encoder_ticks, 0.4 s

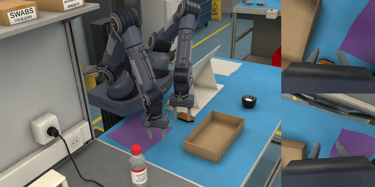R joints -5 35 -26 119 2 27 50, 367 -269 93, -5 11 -99, -93 -37 0, 49. L joints -33 59 6 101 -35 39 0, 374 -73 88, 0 0 -100, -93 -36 0, 55. Torso joints 586. Base. Camera 1032 -1103 880, -59 66 -47, 77 63 -8
1989,2450,1747,3405,2069,2354,2620,49,1668,2720,2122,3192,1647,2490,2043,55,586,0,0,2048

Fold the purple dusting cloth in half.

1976,2469,1690,3517,2115,2193,2714,49,1621,2744,2129,3260,1586,2429,2010,50,586,0,0,2048
